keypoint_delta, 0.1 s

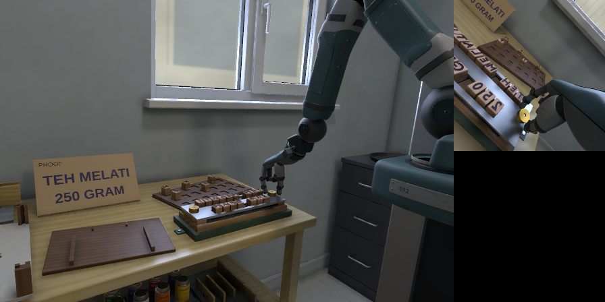R 158 297 885, 0 100 -1, -60 1 80, 5, tips 0 33 124, 31 60 126, 7 44 70. Base. Camera 365, 1 20 98, 100 -5 0

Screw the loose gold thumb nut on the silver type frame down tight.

R500500500497500503502500495t509512499i493488497m500500500 B500500500
